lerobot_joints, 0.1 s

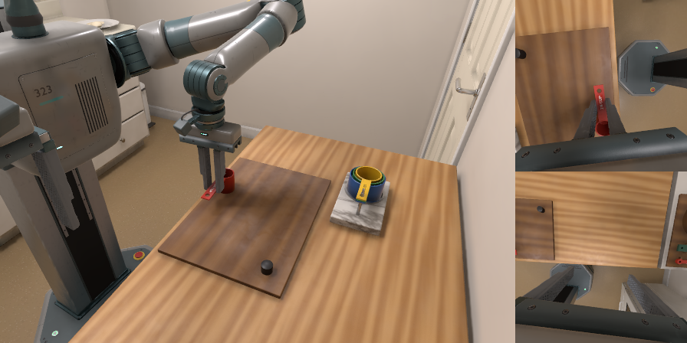R joints 123 60 -93 117 -64 105 -120, 467 -332 255, 0 0 -100, 0 -100 0, 128. L joints 109 29 -104 129 -80 76 15, 439 89 66, 0 0 -100, -99 -14 0, 21. Torso joints 630. Camera 841 -433 568, -39 72 -58, 87 48 1
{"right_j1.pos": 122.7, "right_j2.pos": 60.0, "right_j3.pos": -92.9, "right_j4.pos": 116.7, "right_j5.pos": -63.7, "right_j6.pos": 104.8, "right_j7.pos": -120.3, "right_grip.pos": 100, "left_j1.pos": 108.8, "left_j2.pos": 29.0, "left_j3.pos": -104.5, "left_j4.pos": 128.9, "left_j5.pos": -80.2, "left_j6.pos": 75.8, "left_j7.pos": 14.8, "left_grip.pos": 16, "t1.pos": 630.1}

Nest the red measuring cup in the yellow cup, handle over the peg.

{"right_j1.pos": 122.7, "right_j2.pos": 60.1, "right_j3.pos": -92.9, "right_j4.pos": 116.7, "right_j5.pos": -63.7, "right_j6.pos": 104.8, "right_j7.pos": -120.2, "right_grip.pos": 100, "left_j1.pos": 110.4, "left_j2.pos": 29.3, "left_j3.pos": -103.1, "left_j4.pos": 128.5, "left_j5.pos": -77.7, "left_j6.pos": 76.9, "left_j7.pos": 13.9, "left_grip.pos": 0, "t1.pos": 630.3}
